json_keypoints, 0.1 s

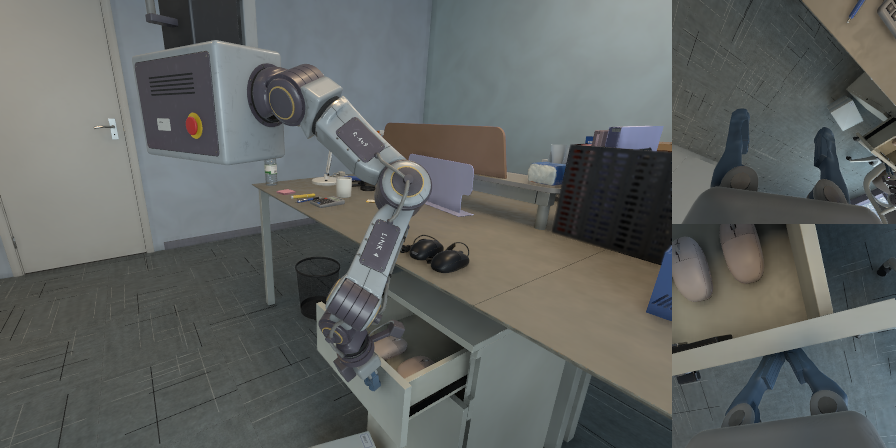R 15 -416 571, 37 -16 -91, -39 -92 0, 0. L 387 355 925, 0 0 -100, 0 -100 0, 72. Base. Camera -463 -677 1073, 77 56 -31, 59 -81 0
{"right": {"points": [-30.3, -396.8, 681.0, 18.5, -406.4, 571.4, 10.7, -424.8, 571.3]}, "left": {"points": [387.2, 354.6, 1045.0, 387.2, 308.6, 924.9, 387.2, 400.6, 925.0]}, "base": [0.0, 0.0, 0.000]}

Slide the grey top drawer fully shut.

{"right": {"points": [20.1, -418.1, 674.4, 81.5, -432.2, 571.7, 73.7, -450.6, 571.6]}, "left": {"points": [387.9, 354.6, 1045.3, 387.9, 308.6, 925.3, 387.9, 400.6, 925.3]}, "base": [0.0, -0.1, 0.000]}
